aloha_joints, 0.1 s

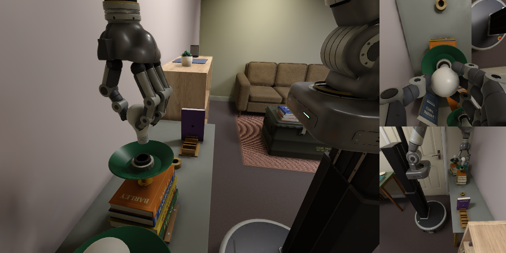R joints -2 25 23 102 -30 66 -159, 557 187 349, -1 -2 -100, -99 15 1, 47, tips 0 -33 175, 30 25 176, 0 38 179, -30 24 177. Torso joints 903. Base. Camera 385 532 510, 13 -88 -46, -99 -16 2
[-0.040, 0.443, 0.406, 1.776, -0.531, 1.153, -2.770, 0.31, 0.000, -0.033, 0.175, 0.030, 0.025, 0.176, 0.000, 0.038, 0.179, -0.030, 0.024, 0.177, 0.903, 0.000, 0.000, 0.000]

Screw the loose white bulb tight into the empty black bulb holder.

[-0.041, 0.463, 0.424, 1.791, -0.528, 1.098, -2.799, 0.21, 0.000, -0.018, 0.171, 0.030, 0.021, 0.176, 0.000, 0.017, 0.174, -0.030, 0.022, 0.176, 0.903, 0.000, 0.000, 0.000]
